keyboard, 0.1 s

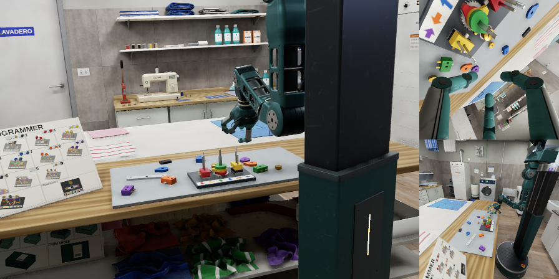R 83 295 1320, -22 68 70, -39 -72 57, 50, tips 0 -33 153, 29 17 152, -29 17 152. Base. Camera 473, -1 23 97, 100 5 0

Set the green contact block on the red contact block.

> d7 w3 k2 e7 j7
